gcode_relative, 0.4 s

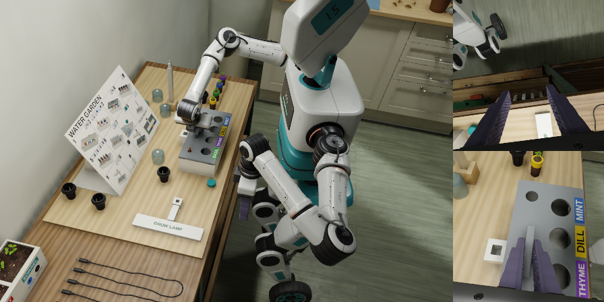R 439 -119 109, -14 -56 -82, -97 25 0, 13. L 288 322 190, -1 0 -100, 25 97 0, 60. Base. Camera 425 1026 1148, -6 -70 -71, -100 3 6

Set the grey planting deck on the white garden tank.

T1 G91 G1 X0.2 Y-0.4 Z-5.2 A-0.1 B0.3 C0.1 S30.4
